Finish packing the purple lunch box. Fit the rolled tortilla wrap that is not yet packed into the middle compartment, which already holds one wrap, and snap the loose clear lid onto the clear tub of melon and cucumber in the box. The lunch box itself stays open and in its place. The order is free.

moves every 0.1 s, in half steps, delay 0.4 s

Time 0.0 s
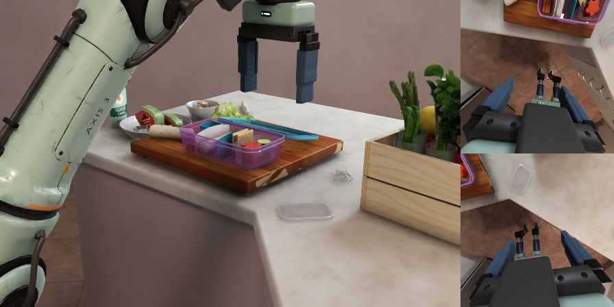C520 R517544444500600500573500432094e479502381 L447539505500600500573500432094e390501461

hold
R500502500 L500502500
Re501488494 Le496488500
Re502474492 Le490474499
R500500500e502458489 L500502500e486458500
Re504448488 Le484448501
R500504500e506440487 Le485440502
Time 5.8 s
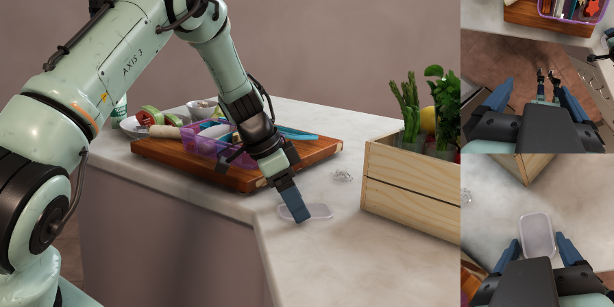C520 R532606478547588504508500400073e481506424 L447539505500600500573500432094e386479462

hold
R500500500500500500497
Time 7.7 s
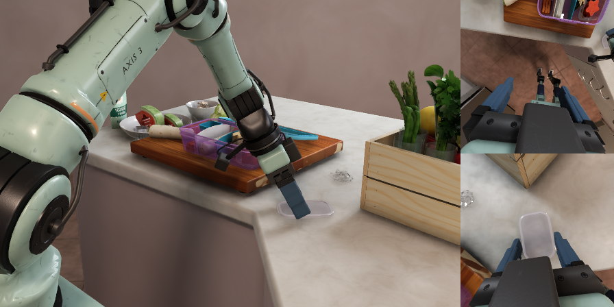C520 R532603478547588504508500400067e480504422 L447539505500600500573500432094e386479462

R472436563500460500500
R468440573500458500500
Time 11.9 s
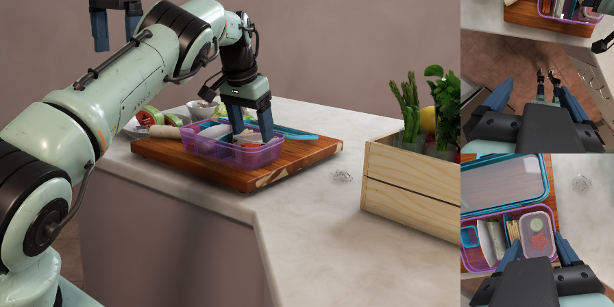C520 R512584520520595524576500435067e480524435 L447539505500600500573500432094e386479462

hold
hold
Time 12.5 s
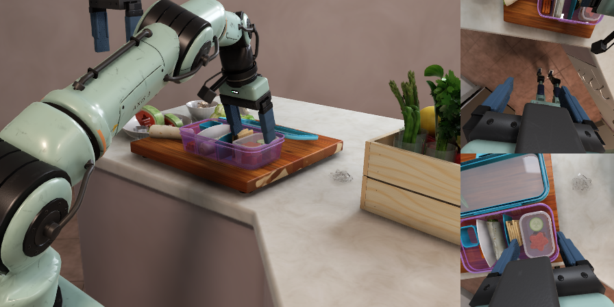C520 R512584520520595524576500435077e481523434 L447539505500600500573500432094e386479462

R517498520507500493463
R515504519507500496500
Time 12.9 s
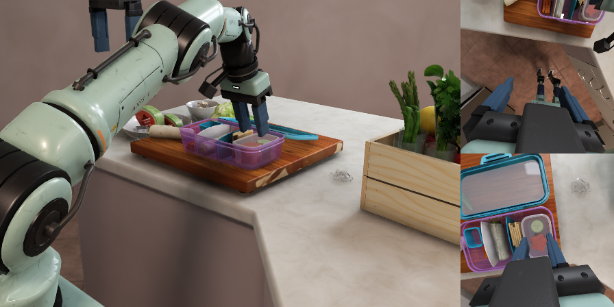C520 R513582522521594525576500435037e480524435 L447539505500600500573500432094e386479462

R501520502
R501518502
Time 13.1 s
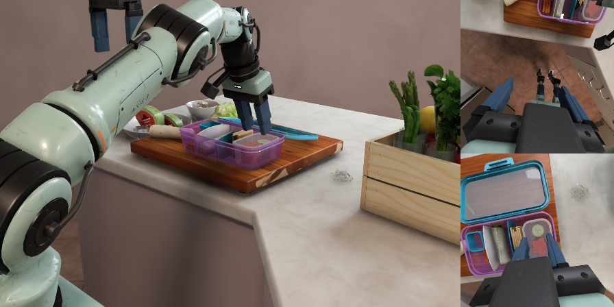C520 R515581524523593527576500435023e480525436 L447539505500600500573500432094e386479462

hold
hold
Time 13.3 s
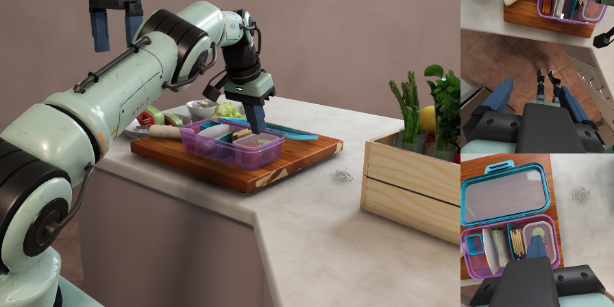C520 R515583524524593528576500435000e479527436 L447539505500600500573500432094e386479462

R500502500
hold
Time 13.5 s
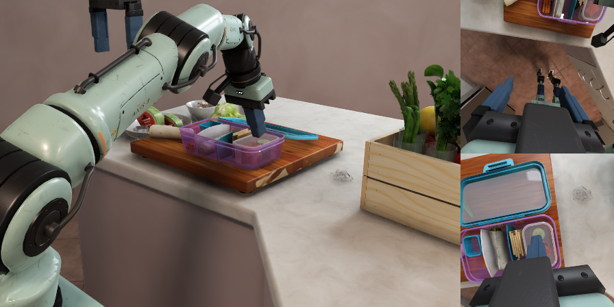C520 R515584525524593528576500435000e480527436 L447539505500600500573500432094e386479462

hold
R500510500
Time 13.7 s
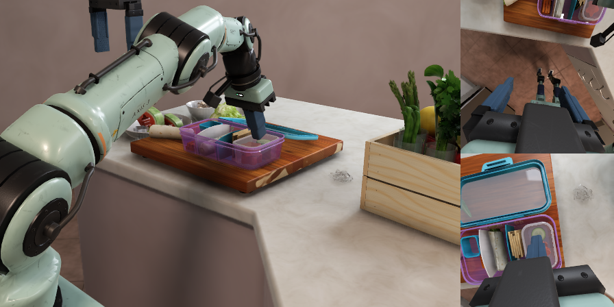C520 R515585525524593528576500435000e480528436 L447539505500600500573500432094e386479462

R501516502
R504524502
R504530502
R504530502
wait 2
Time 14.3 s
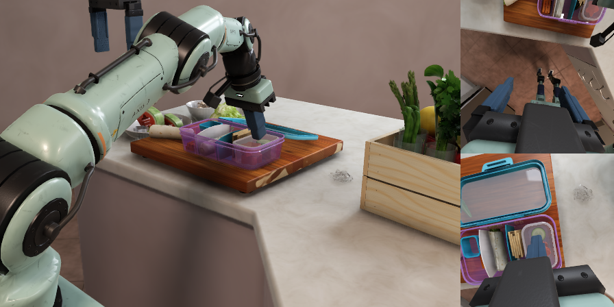C520 R515585525524593529576500435000e480528437 L447539505500600500573500432094e386479462

R503522501
R502514499
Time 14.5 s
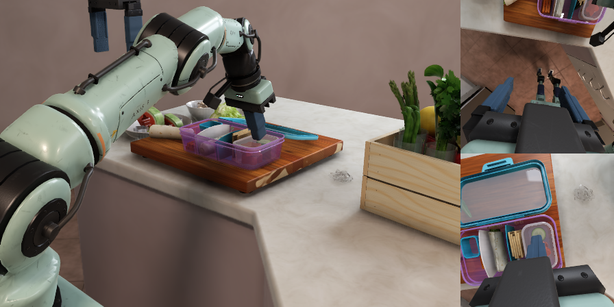C520 R516586525524593529576501435000e480528437 L447539504500600500573500432094e386479462

R501508497
R501502497
hold
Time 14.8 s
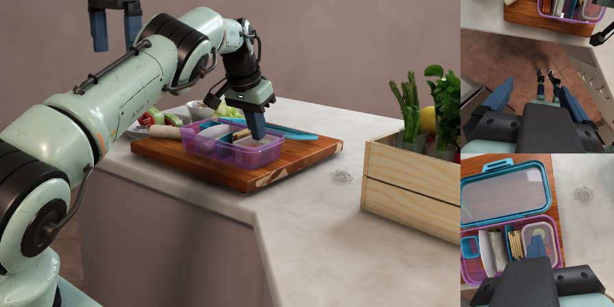C520 R516586525524592529576501435000e480528437 L447539504500600500573500432094e386479462

R499502498 L500500500
hold
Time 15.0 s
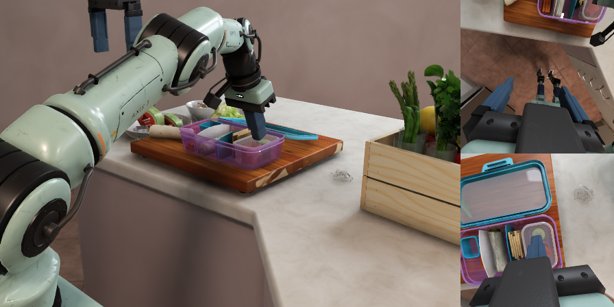C520 R516586525524593529576501435000e480528437 L447539505500600500573500432094e386479462

hold
R500502500
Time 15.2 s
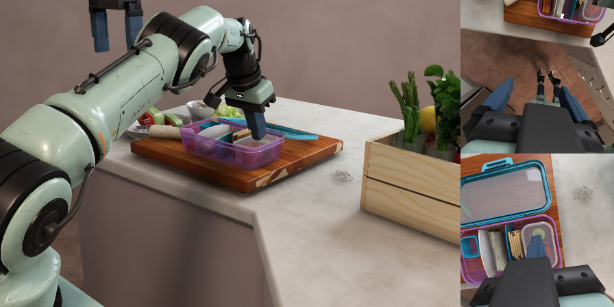C520 R516586525524593529576500435000e480528436 L447539505500600500573500432094e386479462

R500498500 L501502502500500500460
R501484497 L503510512502506499460
R502466492500500500540 L507522529503514498460
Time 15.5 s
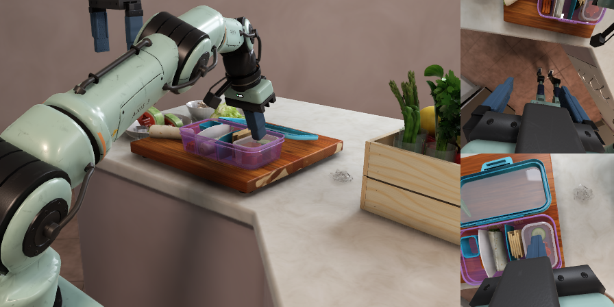C520 R516585525524593529576500435000e480527436 L447539505500600500573500432094e386479462

R507448467502500499540 L511538550504526495489
R512444438500500500540e535402432 L515550569506534494500
R518446405500500500540e544382405 L520560580506540494500
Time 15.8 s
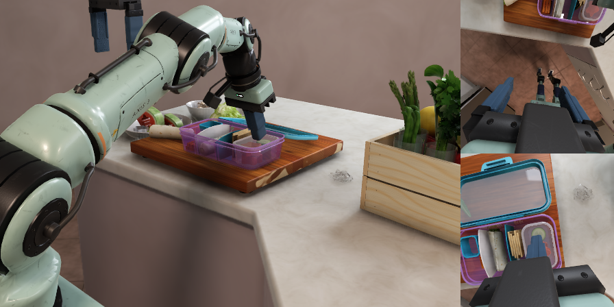C520 R516585525524593528576500435000e480527436 L447539505500600500573500432089e386479462

R521452389500502500540 L522564586507544493500
R521462377500506500525 L522568586507544493500
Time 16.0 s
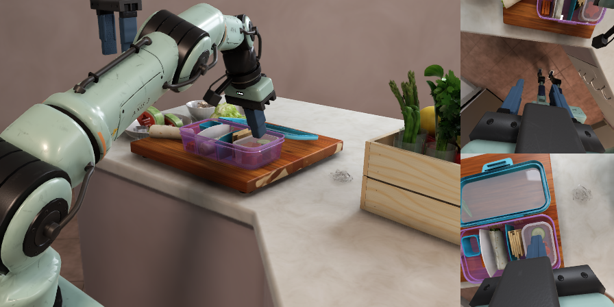C520 R516583524524593528576500435000e480526436 L448540507501600501571500429054e386479463

R521472373498512501500 L520566587509546492500
R521478370498514501500 L520566587509544492500
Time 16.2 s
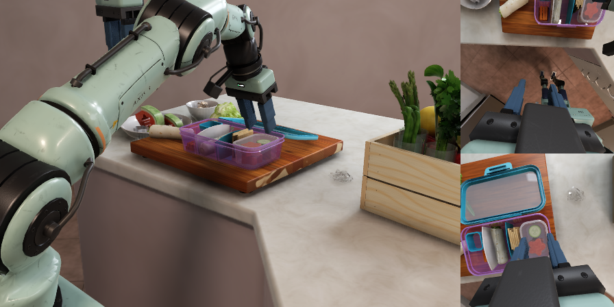C520 R517577518524593529576500435055e485513427 L449546514503600502561500421047e390482467

R524482371498516501500 L521566589508546490500
R524484371498514501500 L523566588508544490500
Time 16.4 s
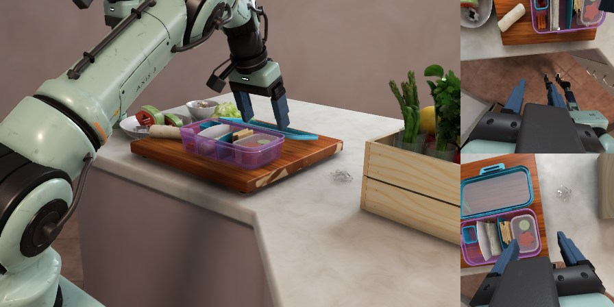C520 R519573508525592529576500435093e487503417 L452552522505600503550500413047e393485472

R524486371498516501500 L521566589509546492500
R522486372498514501500 L523566588509546492500
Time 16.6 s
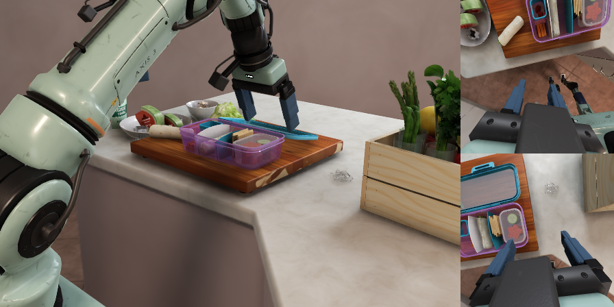C520 R520570499525592529574500433094e487499412 L453556527507600504540501409047e395487474

R524486371498516501500 L522566586507544493500
R524484371498514501500 L522562583507542493500
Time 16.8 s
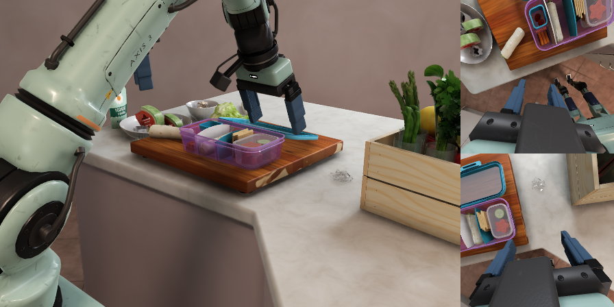C520 R523568485527592527570501429094e487490398 L455563537512599505524502403047e398494481

R523484373498516501500 L520556575507538493500
R522484379498514501500 L514544560506532494500
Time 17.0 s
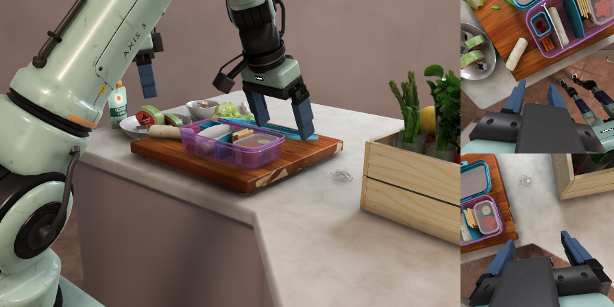C520 R525567473528592526567500425094e486485390 L457569545515599506510505401047e401500487

R520486390498514501500 L510532541504522495500
R516488414500510500500 L505518523
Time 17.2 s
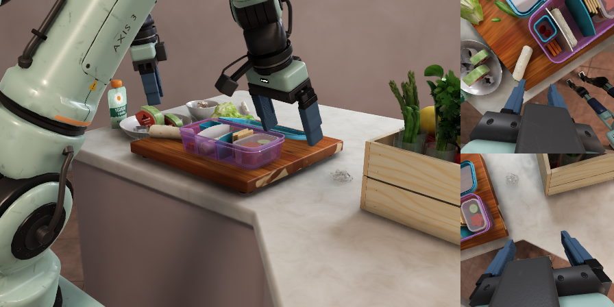C520 R526566465529593525564500423094e485484385 L458574551517598506500506400047e402504489

R512492440500508500500 L504508510502504499500
R506496468
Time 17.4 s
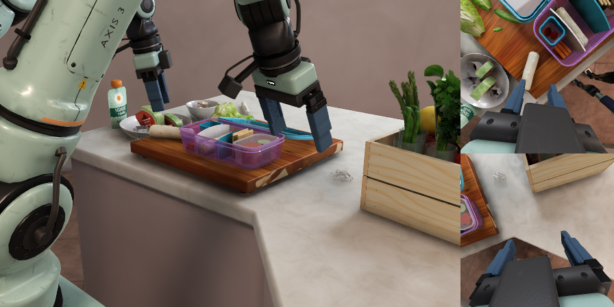C520 R529564453530593523561500420094e483481377 L460579558520598505488508401047e405513494

hold
L500500500
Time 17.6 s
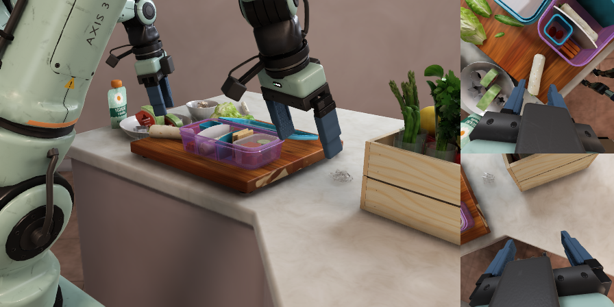C520 R531563443531593522557500418094e481479370 L461582562522598505480509403047e408520497

hold
hold
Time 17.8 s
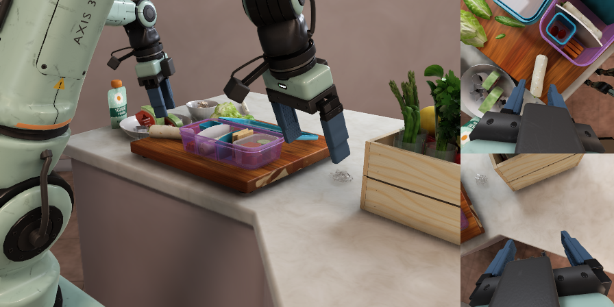C520 R532562437531593521555501416094e479478365 L462583563522597505478510403047e408522497

L502514499
L505528497497500499500
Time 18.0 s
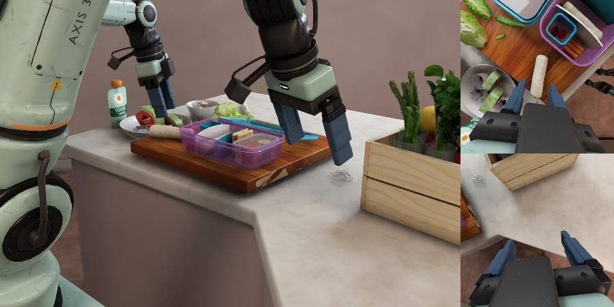C520 R532562435531593521554501416094e478478364 L462583563522597505478510403047e408522497

L509544496
L511550498496500500500
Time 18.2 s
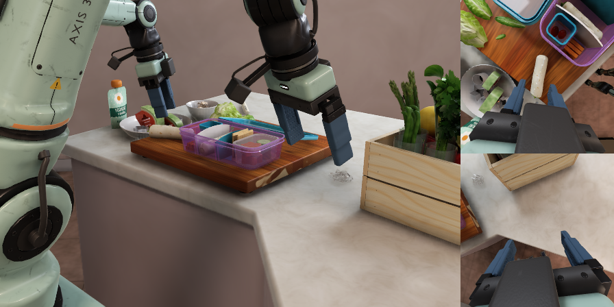C520 R532562435531593521554500416094e478478364 L462583563522597505478510403047e408522497

L512548500
L508542502496500500500
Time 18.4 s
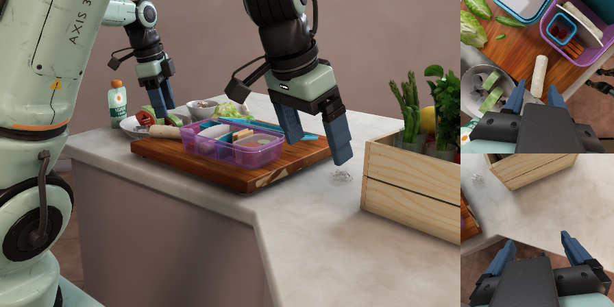C520 R532562435531593521554500416094e478478364 L462585563522597505478510403047e408522498

L508532502
L506522501
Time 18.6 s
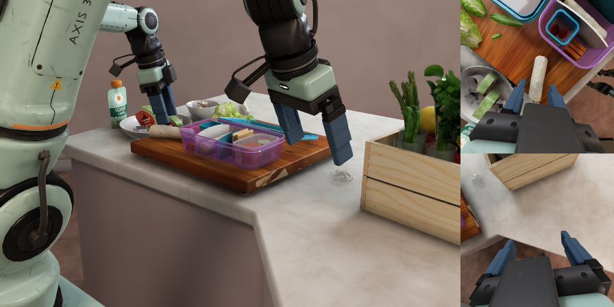C520 R532562435531593521554500416094e478478364 L463588563522597504478509403047e409524498

L504514500
hold
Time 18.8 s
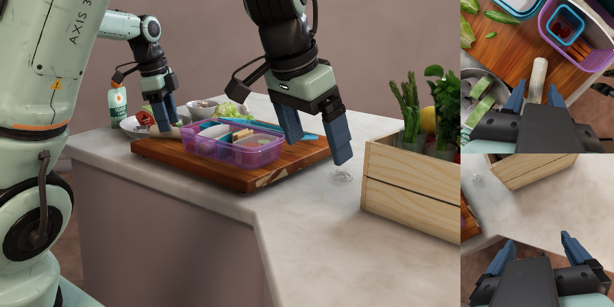C520 R532562435531593521554500416094e478478364 L464593563522598503478508403047e410527499

hold
hold
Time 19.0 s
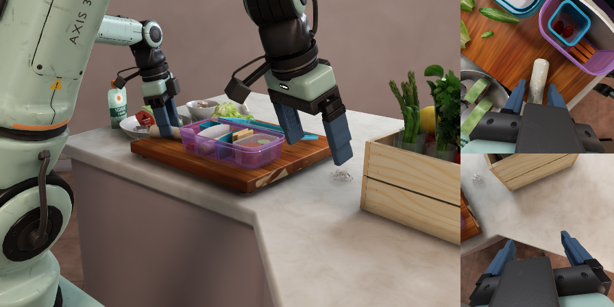C520 R532562435531593521554500416094e478478364 L464596563522598502478507403047e411531499

L500500500500500500478
hold
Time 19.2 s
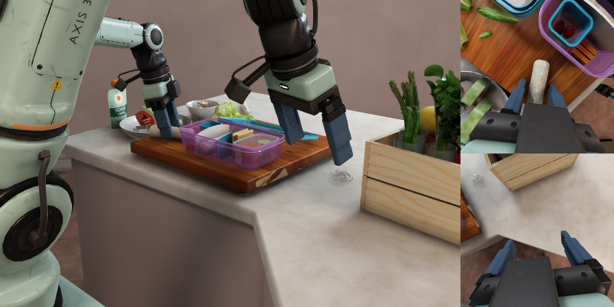C520 R532562435531593521554500416094e478478364 L465596563522598502478507403047e412531499

hold
L500500500500500500497
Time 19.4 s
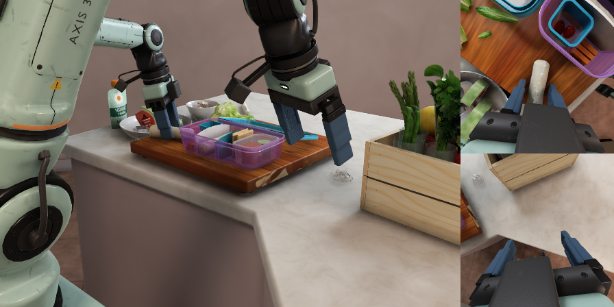C520 R532562435531593521554500416094e478478364 L465597563522598502478507403047e412531499

hold
hold
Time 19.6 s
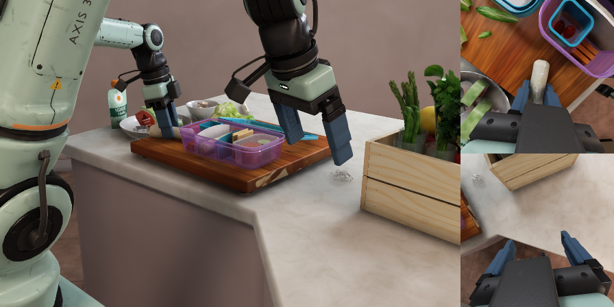C520 R532562435531593521554500416094e478478364 L465597563522598502478507403027e412531499

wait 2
L501482497
L501462494500498500500
L505442492500488500500
L506434491500476500500
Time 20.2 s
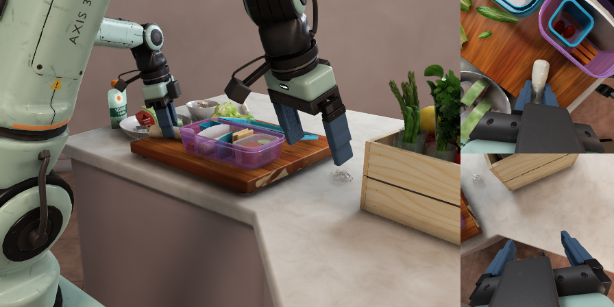C520 R532562435531593521554500416094e478478364 L465597563522598502478507403025e412531499

L514432489497464499500
L523434483497458499500
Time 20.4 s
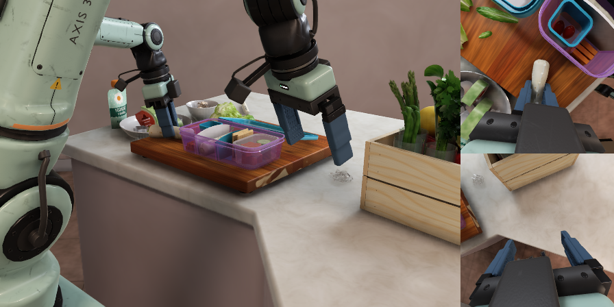C520 R532562435531593521554500416094e478478364 L465595563522598502478507403025e412531499

L533446474496456498500
L541460467497456499500
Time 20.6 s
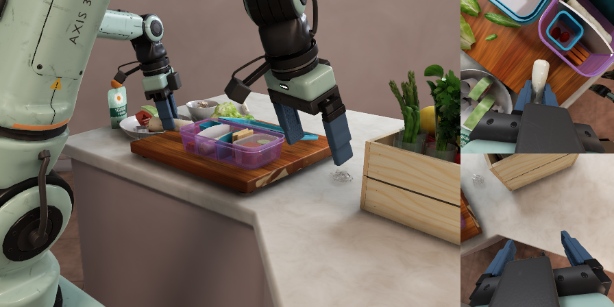C520 R532562435531593521554500416094e478478364 L465590562522598503482507402025e411528498

L544474465497456499500
L546484464497456499500
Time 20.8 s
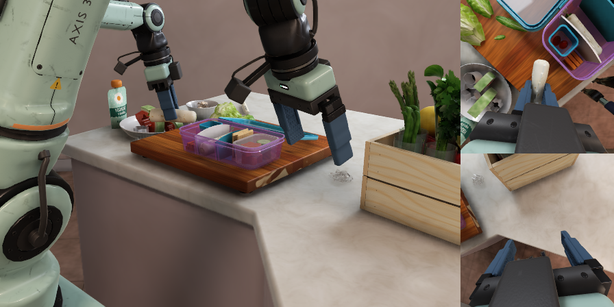C520 R532562435531593521554500416094e478478364 L466584561522597505493506400025e411524497

L547492463497454499500
L550496459497454499500
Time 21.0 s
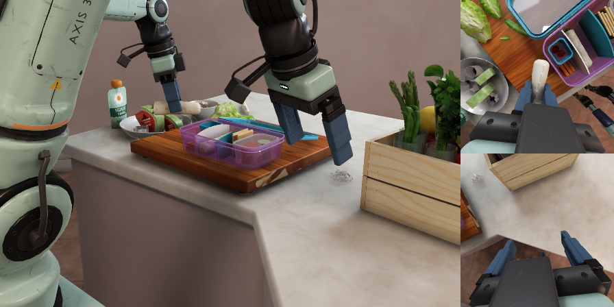C520 R532562435531593521554500416094e478478365 L470578558522597507510505401025e413518494

L553498457497454499500
L553500457496456498500
